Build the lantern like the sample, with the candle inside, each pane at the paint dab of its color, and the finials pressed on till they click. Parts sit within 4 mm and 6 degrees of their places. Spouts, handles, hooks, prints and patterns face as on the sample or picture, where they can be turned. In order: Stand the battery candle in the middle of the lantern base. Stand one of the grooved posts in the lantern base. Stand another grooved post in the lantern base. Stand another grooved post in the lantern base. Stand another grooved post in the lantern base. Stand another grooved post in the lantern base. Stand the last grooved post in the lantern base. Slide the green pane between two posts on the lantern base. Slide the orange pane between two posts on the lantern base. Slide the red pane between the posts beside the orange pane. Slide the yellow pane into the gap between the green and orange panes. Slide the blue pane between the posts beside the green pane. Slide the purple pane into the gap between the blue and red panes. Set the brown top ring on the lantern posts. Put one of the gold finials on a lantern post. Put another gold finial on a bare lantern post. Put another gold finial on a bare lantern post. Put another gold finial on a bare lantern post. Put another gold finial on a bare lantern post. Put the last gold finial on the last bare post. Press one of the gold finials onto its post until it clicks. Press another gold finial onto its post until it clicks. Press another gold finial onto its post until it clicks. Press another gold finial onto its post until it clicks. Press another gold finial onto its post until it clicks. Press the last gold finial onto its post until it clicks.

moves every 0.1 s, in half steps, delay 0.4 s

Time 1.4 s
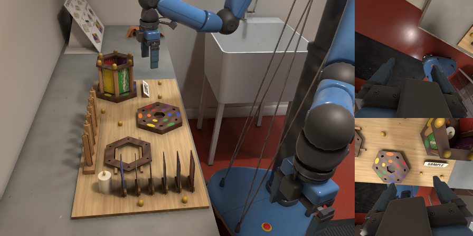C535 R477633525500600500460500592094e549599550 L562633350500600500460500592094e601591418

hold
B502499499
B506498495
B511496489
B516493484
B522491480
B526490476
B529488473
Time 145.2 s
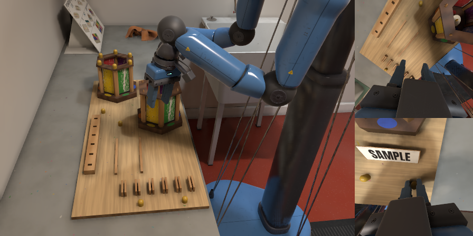C535 R485680568487599495461500592016e566605539 L489632450485599504578509562042e572604433

R519434441
R525436418
R529438404
R531438401
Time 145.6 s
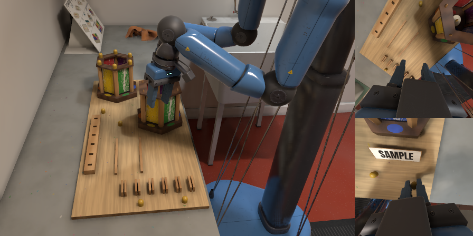C535 R486670565487599495461499592016e570606538 L489632451485599503578509562042e572604433

R532438399
R532438399
R531438398
R529440400
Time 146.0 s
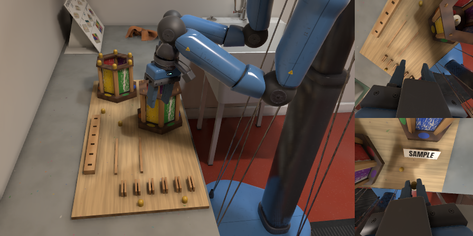C535 R491656545487599496461499592016e580605536 L489632450485599503578509562042e572604433

R528444406
R526452417
R520472439
R513492461
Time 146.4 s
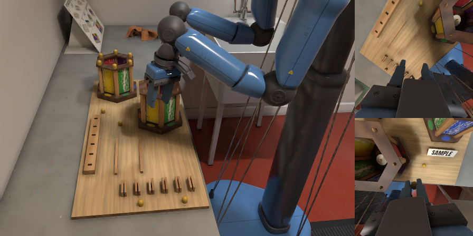C535 R497642524487599496461499592016e584605539 L489632450485599503578509562042e572604433

R509510479
R504524493498500499500
R503520499
R503510499
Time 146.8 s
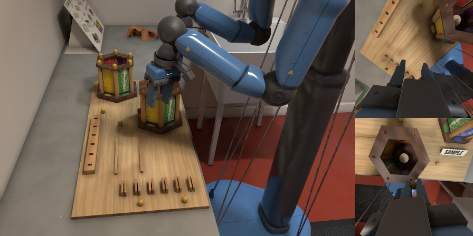C535 R501635510487599495461499592016e581605541 L489632450485599504578509562042e572604433

R503504499
hold
hold
R503506499
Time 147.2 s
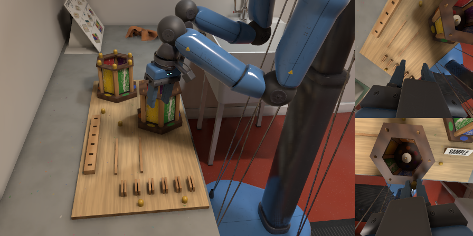C535 R501638509488599494461500592016e582605541 L489632450485599503578509562042e572604433

R503510499
R503514499
R504516501
R504514501
R503512499
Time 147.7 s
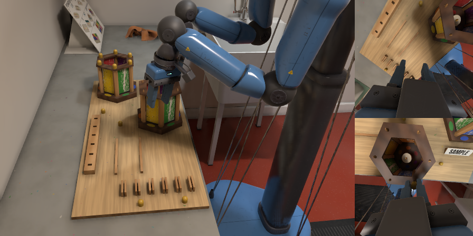C535 R501639509488599495461500592016e582605541 L489632450485599504578509562042e572604433

hold
hold
R502502501
hold
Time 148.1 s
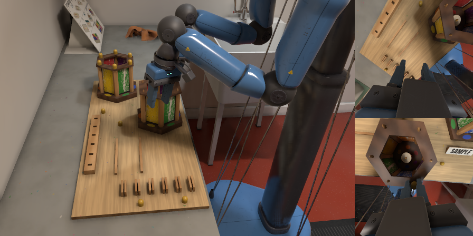C535 R502642509488599495461500592016e583605541 L489632450485599504578509562042e572604433

hold
R503500499
R503500499500500500513
hold
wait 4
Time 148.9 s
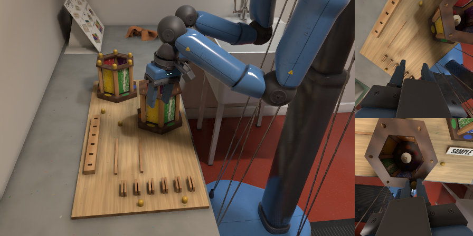C535 R502643509488599495461500592016e583605541 L489632450485599504578509562042e572604433

R503494499
R503480499
R501468503
R496464509
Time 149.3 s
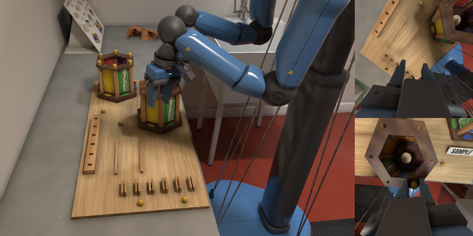C535 R502643509488599495461500592029e583605541 L489632450485599504578509562042e572604433

R491476525
R479496546
R465514568
R454526589
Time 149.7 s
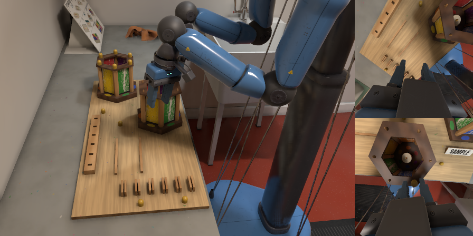C535 R501637509488599494461500592029e581605540 L489632450485599504578509562042e572604433

R454538592
R459550581
R471570560
R483592537
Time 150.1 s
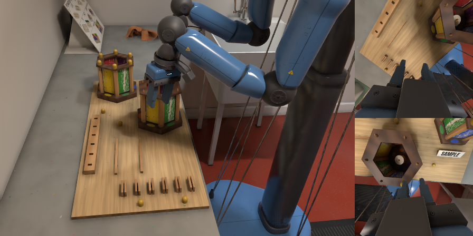C535 R495637521488599494461501592029e578605538 L489632450485599504578509562042e572604433

R492604519
R500604507
R504586501
R503558499
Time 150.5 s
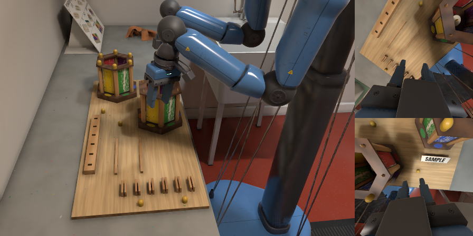C535 R487650537488599494461501592029e575605537 L489632450485599504578509562042e572604433

R503532499
R503512499
hold
hold
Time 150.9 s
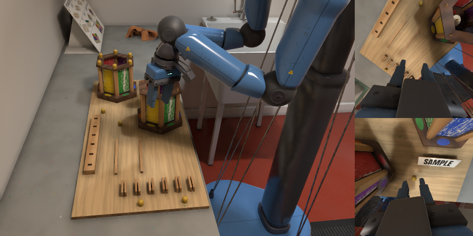C535 R486670538488599494461501592029e575605537 L489632450485599504578509562042e572604433

R503514499
R503528499
R503534499
R503532499501500503471
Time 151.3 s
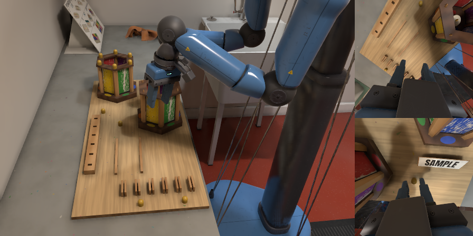C535 R486673538488599495461500592029e575605537 L489632450485599504578509562042e572604433

R503520499
R504508501500500500500
hold
hold
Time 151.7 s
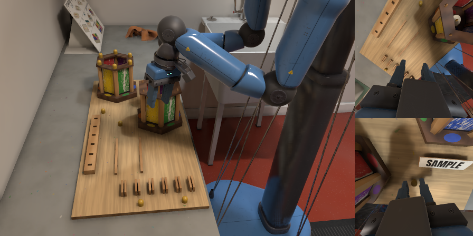C535 R486679538488599495461500592029e575606537 L489632450485599504578509562042e572604433

hold
hold
hold
hold
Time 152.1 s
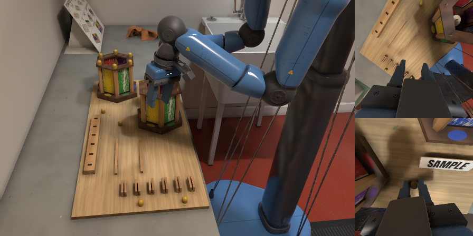C535 R487680538487599495461500592016e575606537 L489632450485599504578509562042e572604433

R503486499
R503466499
R502436501
R502410501
R503392499
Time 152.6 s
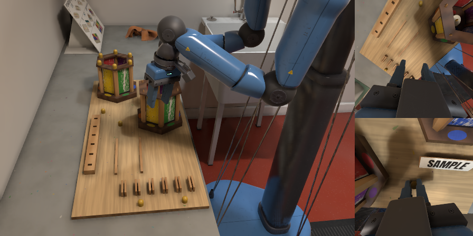C535 R487679538487599495461500592016e575605537 L489632450485599504578509562042e572604433

R502384494
R503394478
R501412458
R498434434
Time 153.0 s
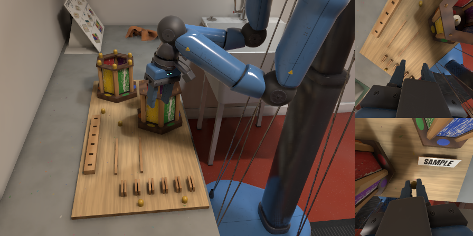C535 R487660538487599495461500592016e577605537 L489632450485599504578509562042e572604433

R498456415
R499474421
R499486440
R500500464
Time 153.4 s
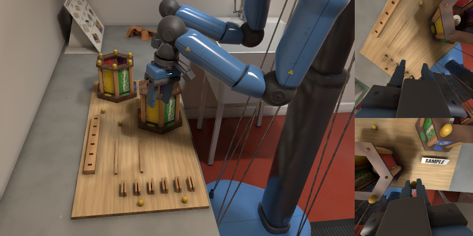C535 R486641529487599495461499592016e573606537 L489632450485599503578509562042e572604433

R502510487
R501512498
R502510501
hold
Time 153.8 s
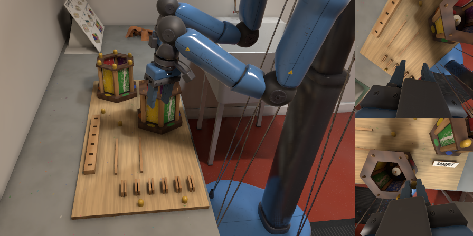C535 R485637516487599495461500592016e569605536 L489632450485599504578509562042e572604433

hold
hold
R504504501
R504510501
